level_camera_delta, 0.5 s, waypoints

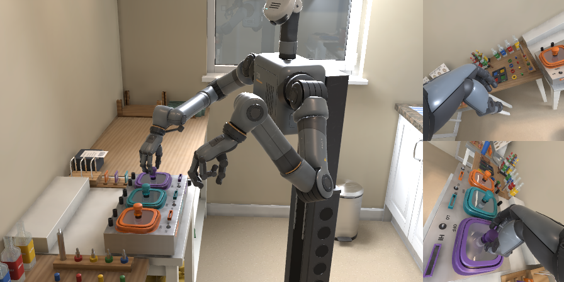R -229 757 1634, 0 100 1, -50 1 -87, 35, tips 17 21 124, 26 72 125, 6 72 125, -13 40 67. L -2 527 1065, 0 100 1, 96 0 27, 36, tips 17 -20 124, 26 -73 124, 6 -73 124, -13 -40 67. Base. Camera 1767, 0 36 93, 100 -1 0

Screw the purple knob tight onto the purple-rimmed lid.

R498499500500381499499t500500500i500499500m500500500r500500500 L500500500500500500501t500500500i500500500m500499500r500500500 B500500500
